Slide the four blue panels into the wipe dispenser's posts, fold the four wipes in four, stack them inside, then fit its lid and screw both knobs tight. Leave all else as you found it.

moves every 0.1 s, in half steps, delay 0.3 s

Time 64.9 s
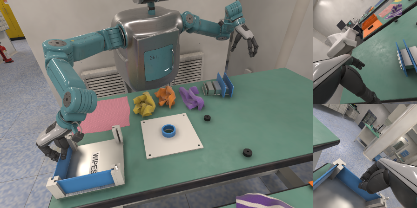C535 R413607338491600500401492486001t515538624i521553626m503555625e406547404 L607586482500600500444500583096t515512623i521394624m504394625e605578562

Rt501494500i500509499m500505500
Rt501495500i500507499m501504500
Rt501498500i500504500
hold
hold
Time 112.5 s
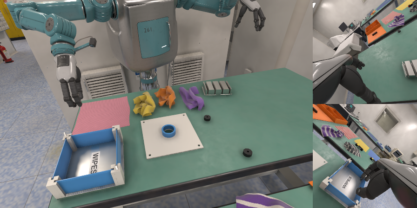C535 R431571364501600494517494402031t514523624i521570625m504570625e370516438 L607554482500600500444500583096t515512623i521394624m504394625e602542565

B497495495
B490484485
B483475476
B482473475
B487481482
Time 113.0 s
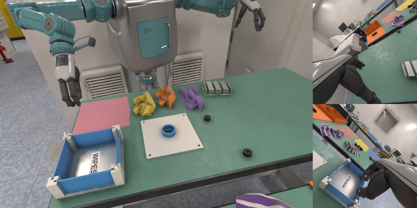C535 R429570365500600494516494401031t514523624i521570625m504570625e368516438 L606554480500600500445500583096t515512623i521394624m504394625e601542564

R507498500
hold
B501501500
B499498498
B498497497
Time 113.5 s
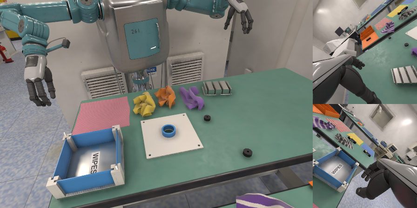C535 R406570368501600494510494401031t514523624i521570625m504570625e350516446 L590554472500600500450500587096t515512623i521394624m504394625e591542555

B498496496
B497495496
B496495495
B496494494
B496493494
